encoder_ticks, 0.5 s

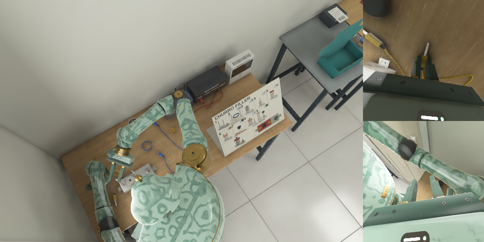R joints 75 51 -80 123 127 -48 -31, 350 -28 292, -11 86 -50, 99 14 1, 32. L joints 48 -9 -50 52 59 -111 155, 489 -1 13, 2 8 -100, 97 -26 0, 13. Torso joints 427. Base. Camera -107 35 1624, 22 -31 -92, -87 -48 -5
2896,2632,1138,3447,3488,1497,1692,32,2589,1946,1478,2639,2723,781,3812,13,427,0,0,2048

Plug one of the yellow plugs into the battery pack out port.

2971,2544,1112,3364,3569,1323,1697,32,2614,1949,1533,2683,2776,672,3862,0,427,0,0,2048
